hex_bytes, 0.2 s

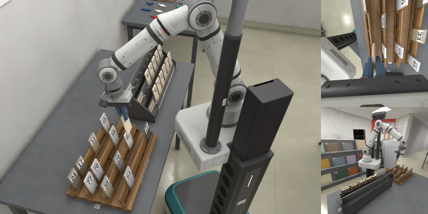R -137 849 827, 20 98 -5, -95 20 24, 6. Base. Camera 1113, 1 69 72, 100 -1 0

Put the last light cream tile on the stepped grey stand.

58F84D802800800800FF6800800800
